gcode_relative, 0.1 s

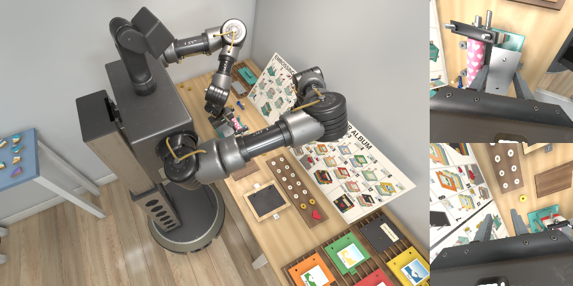R 570 -158 211, 0 0 -100, -99 12 0, 40. L 350 59 105, 26 0 -97, -97 -1 -26, 53. Base. Camera 35 -554 1027, 21 50 -84, 90 -43 -4

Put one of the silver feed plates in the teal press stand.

T2 G91 G1 X-1.0 Y-0.1 Z0.0 A0.0 B0.0 C0.0 S68.0
